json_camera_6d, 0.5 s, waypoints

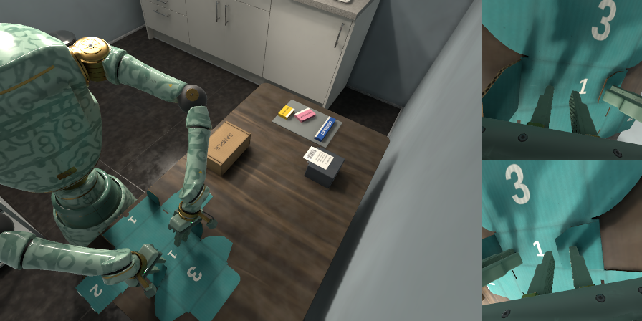R -261 330 895, 22 32 92, -57 81 -15, 23. L -201 267 949, -30 82 49, -54 28 -79, 24. Base. Camera 945, 4 -61 -79
{"right": {"position": [-0.261, 0.330, 0.895], "rotation": [0.790, 0.494, -0.364, -0.572, 0.807, -0.147], "gripper": 0.023}, "left": {"position": [-0.201, 0.267, 0.949], "rotation": [0.786, 0.502, -0.361, -0.544, 0.282, -0.791], "gripper": 0.024}, "base": [0.000, 0.000, 0.000]}

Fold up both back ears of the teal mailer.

{"right": {"position": [-0.270, 0.316, 0.872], "rotation": [0.789, 0.487, -0.376, -0.586, 0.780, -0.221], "gripper": 0.025}, "left": {"position": [-0.191, 0.251, 0.941], "rotation": [0.779, 0.525, -0.343, -0.558, 0.331, -0.761], "gripper": 0.026}, "base": [0.000, 0.000, 0.000]}
